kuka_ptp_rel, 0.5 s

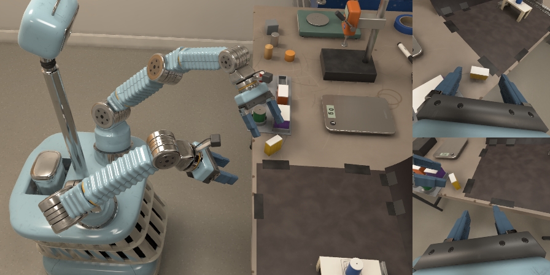R joints 81 25 116 80 139 -70 -3, 526 -291 97, 69 30 -66, 40 -92 0, 52. L joints -23 44 32 36 -29 69 168, 638 -101 83, 50 -56 -67, -75 -67 0, 84. Torso joints 235. Camera 523 -1068 1052, -5 68 -73, 100 7 0

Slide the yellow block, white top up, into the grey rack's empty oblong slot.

R: PTP_REL {A1 0.51, A2 -0.01, A3 0.51, A4 -0.24, A5 -0.25, A6 -0.61, A7 0.37}
R: GRIP(52.8)
L: PTP_REL {A1 0.00, A2 0.31, A3 -0.17, A4 0.29, A5 -0.13, A6 -0.43, A7 -0.05}
